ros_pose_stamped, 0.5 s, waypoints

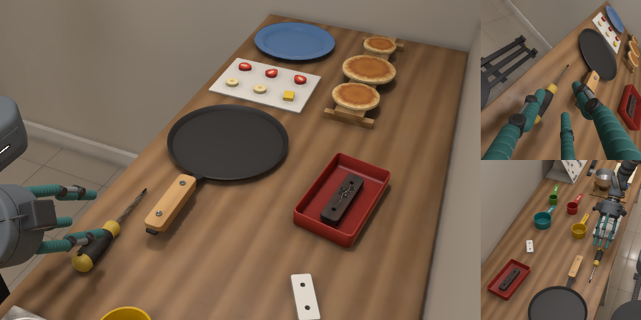R 340 67 97, 1 76 -65, -1 65 76, 53. Camera 758 -301 647, -30 70 -65, 91 40 1
pose: {position: {x: 0.3403, y: 0.0672, z: 0.0966}, orientation: {x: -0.001, y: 0.908, z: 0.419, w: 0.007}}
gripper: {position: 0.0528}

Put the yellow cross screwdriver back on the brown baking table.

pose: {position: {x: 0.3399, y: 0.0420, z: 0.1496}, orientation: {x: 0.000, y: 0.907, z: 0.421, w: 0.006}}
gripper: {position: 0.1004}
